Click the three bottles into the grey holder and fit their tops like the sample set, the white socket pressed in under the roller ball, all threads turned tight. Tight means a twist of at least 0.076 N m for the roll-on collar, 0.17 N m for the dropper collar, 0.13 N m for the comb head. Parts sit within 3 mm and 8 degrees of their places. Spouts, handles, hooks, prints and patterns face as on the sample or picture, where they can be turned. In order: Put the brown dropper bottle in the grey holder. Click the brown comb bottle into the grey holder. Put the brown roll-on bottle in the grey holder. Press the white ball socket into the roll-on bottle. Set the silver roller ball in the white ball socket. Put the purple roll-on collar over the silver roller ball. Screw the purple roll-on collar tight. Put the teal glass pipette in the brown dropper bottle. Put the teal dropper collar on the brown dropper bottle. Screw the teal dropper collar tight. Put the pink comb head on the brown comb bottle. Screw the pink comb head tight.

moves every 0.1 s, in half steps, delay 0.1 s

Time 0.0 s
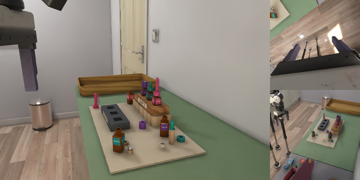C515 R455522326500600500505500400110e377482284

hold
B504503500
B512511500
B523520500
B532528500
B536531500
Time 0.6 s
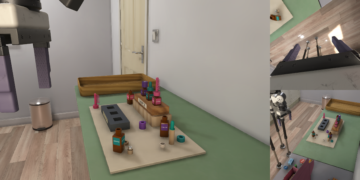C515 R461522332500600501505501400110e381482288

B533529500
B526523500
B515513500
hold
hold
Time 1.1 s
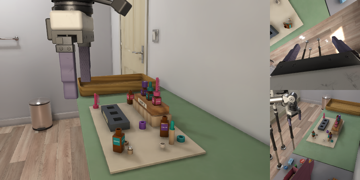C515 R475522346500600500505500400110e396482302

hold
hold
hold
hold
hold
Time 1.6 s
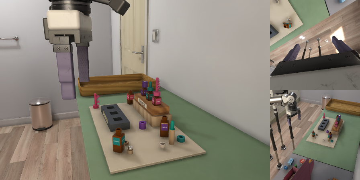C515 R474522345500600500505500400110e396482302

R502492511500502500460
R508490526500506500460
R515508550500514500460
R522530570500520500500
R524548581500522500460
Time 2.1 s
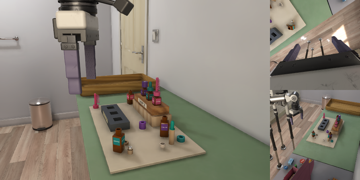C515 R476523352500600500498500400102e400480304

R525558582500524500460
R525564582502522499466
R526566579502522499500e571534519
R523570576500522500500e572542520
R522574575500520500500
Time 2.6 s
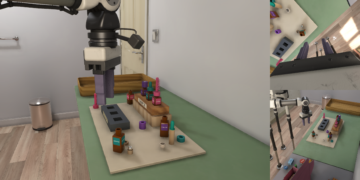C515 R483539374499600500477500403046e417483309

R520578571501518497500
R518578565501518497500
R515568546502514499500
R509552528
R504528512500502500500
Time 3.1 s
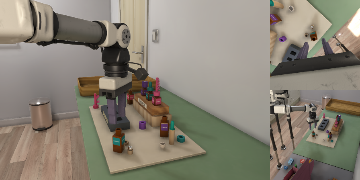C515 R487559390500600500462500408046e433490317

hold
hold
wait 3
R501500497
hold
hold
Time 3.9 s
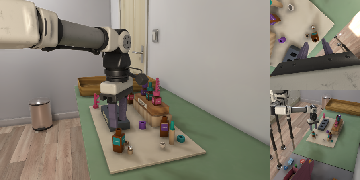C515 R488561391500600500462500408046e435492318

hold
R498512501500502500500
R498530501500504500500
R498552501
R500564500
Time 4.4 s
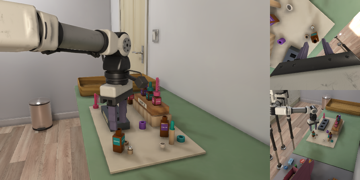C515 R487564391500600500460500408046e435493318

R500556500
R500538500
R500518500
hold
R500500500
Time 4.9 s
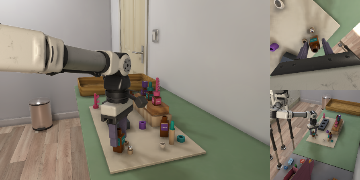C515 R487576391500600500460500408046e437499318

R500500500502500499478
hold
hold
hold
hold
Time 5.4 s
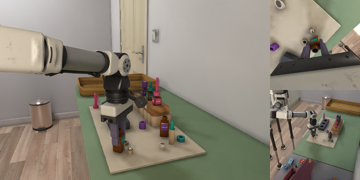C515 R487576391500600501460501408029e437500318

hold
hold
R500500500500500500494
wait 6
R496480512500496500500
R493460529500490500500
R490452556498480501500
R489454578498472501500
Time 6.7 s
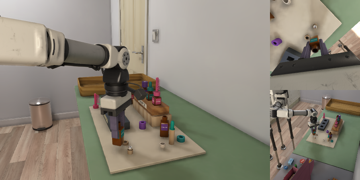C515 R486571395500600501465501406029e437497319

R486462592500466500500
R484468596500464500500
R482474597501464502500
R483478599501464502500
R484486601500464500500
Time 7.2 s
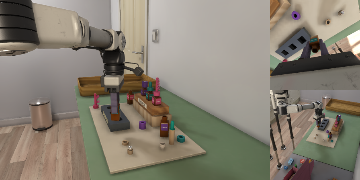C515 R482561421500600500497500400029e450493334

R483492602502464499500
R483500599502464499500
R483510592500466500500
R488522567500476500500
R495528538500486500500
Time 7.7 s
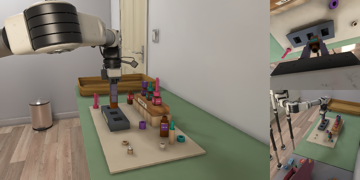C515 R477562447500600500529500404029e462494356

R499520516
hold
hold
hold
R501514497
R501528497
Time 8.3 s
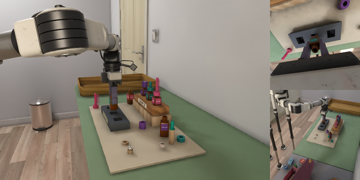C515 R477565450500600500533500406029e464497361

R502534499
R500534500
R500532500
R500528500
R500524500
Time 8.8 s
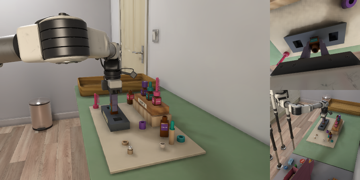C515 R477573450500600500533500405029e464501361

R499526498
R499530498
R499532498
R499520498
R499506498
R499498498
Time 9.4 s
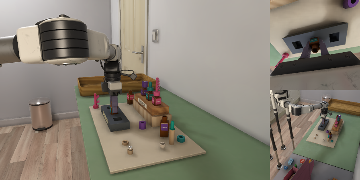C515 R477574450500600500533500405029e465502361

R499494498
R500492500
hold
hold
R499492498500500500511
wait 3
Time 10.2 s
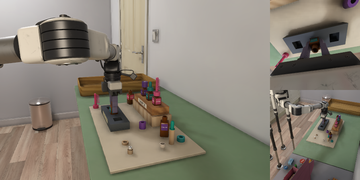C515 R477574450500600500533500405038e464501361

hold
hold
R500492500
R500476500
R500460500
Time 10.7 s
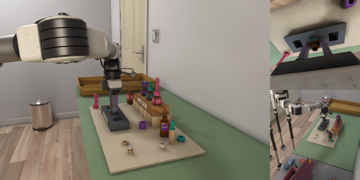C515 R477572450500600500533500406040e464500361

R500450500
R502448511500500500506
R507452524500498500500
R515458550500494500500
R525468575500488500500
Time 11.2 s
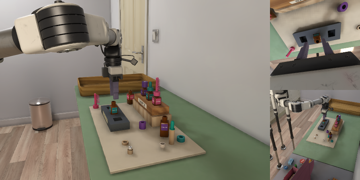C515 R478559453500600500534500406046e464494362

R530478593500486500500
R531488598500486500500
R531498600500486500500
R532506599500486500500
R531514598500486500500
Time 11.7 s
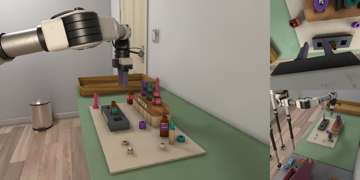C515 R486555479499600500546500411046e467495387

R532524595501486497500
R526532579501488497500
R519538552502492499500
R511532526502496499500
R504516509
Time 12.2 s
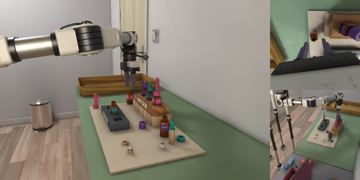C515 R493562499499600500554500416046e464501412

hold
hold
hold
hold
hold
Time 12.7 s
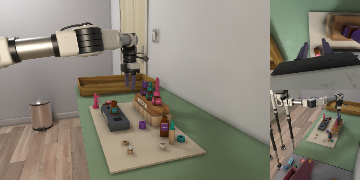C515 R493563499500600500555500416046e464503413

R480502489504498495493
R460504477509496489500
R440506466512494482500
R424510460515492480500
R418518459517490479500
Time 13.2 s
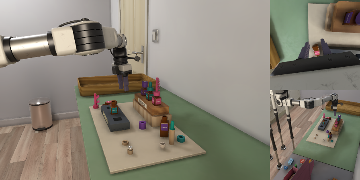C515 R483564494510599508558500418039e466500402

R424528460515490480500
R445534470510494486500
R467534484505496494500
R485522493
R494508499500500500500
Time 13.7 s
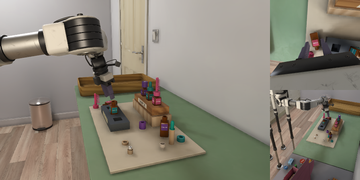C515 R468572486522596519563501422039e467498387

hold
hold
hold
hold
R500510500
R500520500500502500500
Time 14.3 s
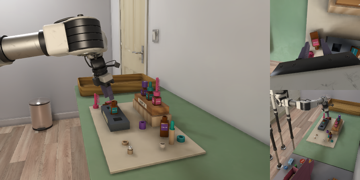C515 R468572486522596519562501422039e468499387

R502528499
R500530500
R500530500
R500526500
R500516500
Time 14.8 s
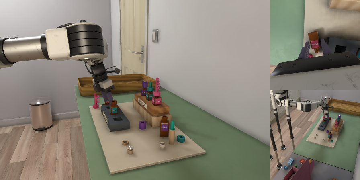C515 R468580486522596518562501421039e468502388

hold
hold
R500500500500500500485
hold
hold
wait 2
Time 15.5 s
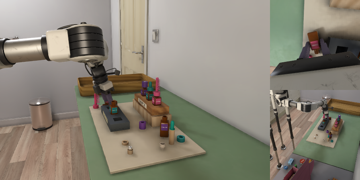C515 R468581486522596518562501421029e468503388

hold
R500500500500500500494
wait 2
R502472499
R501442497
R501420494501502502500
R503410491502506506500
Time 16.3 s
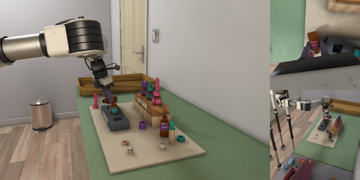C515 R468573485522596518561501421029e468500387

R506408477505516518500
R508414463510528532500
R514428447514540549500e497522422
R519444433517548559500e494542407
R521464422520554564500
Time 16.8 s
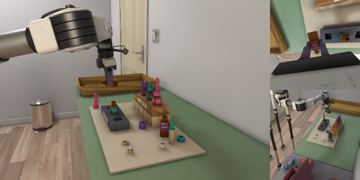C515 R470551476499597524537523410029e466495374

R521476418521558568500
R522488416522560570500
R522498416522558570500
R522508419522558570500
R520514423522558570500
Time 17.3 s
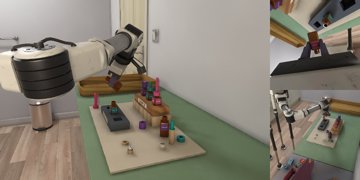C515 R477546453463576553464541416029e459514345

R520524430521556568500
R518532439519554567500e427586434
R515544451519552562500e425580445
R510556462516548555500
R507558478512534538500
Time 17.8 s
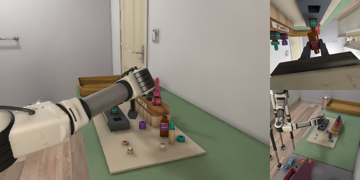C515 R482555437463537585411512456029e441538325

R503552491506518523500
R501532497
R500512500
hold
R500500500500500500500
R500502500
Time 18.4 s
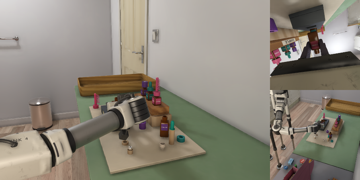C515 R482564435469529591405500467029e432548322

R500512500
R499522503
R499526503
R500528500
R500526500
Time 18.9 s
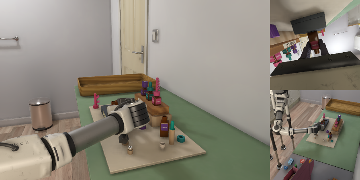C515 R482567435469529591405500468029e431551323

R500522500
R500514500
hold
hold
hold
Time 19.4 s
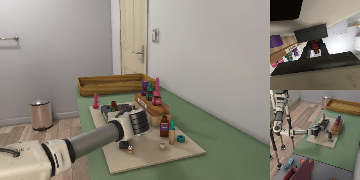C515 R482572435469529591405500468029e431553324

R500500500
R500502500500500500513
hold
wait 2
R500500500497500499500
R500500500481500494500
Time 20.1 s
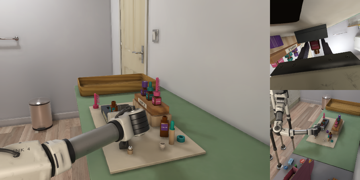C515 R482572435469529591405500468042e431553324

R500502500462500487500
R500502500443500481500
R501502497427500475500
R501502497420500472500
R501502497420500472500
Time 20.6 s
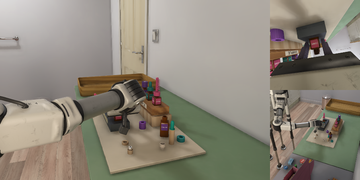C515 R482573435475566571405499467042e441527322

R501502497420500472500
R502500499423500473500
R502498499439500479500
R503498498458502485482e526464572
R503498498477502492500
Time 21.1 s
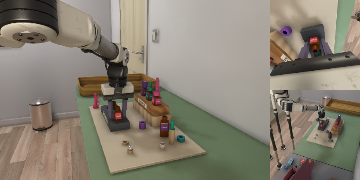C515 R482574434496599511406500467042e456487347

hold
hold
hold
hold
hold
R500502500500500500494
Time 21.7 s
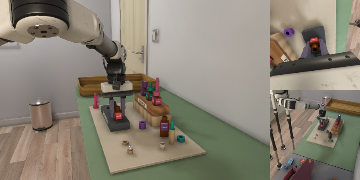C515 R483574434500600501405500468029e458486351

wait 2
R499506498
R499512498
R497522499
R500528500499500503500
R500534500
hold
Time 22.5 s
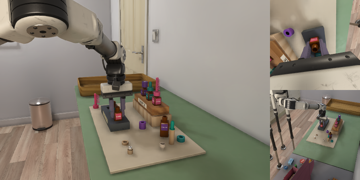C515 R482574434501600501405501468029e458486352

R500524500
R500510500
R500502500
R500496500
hold
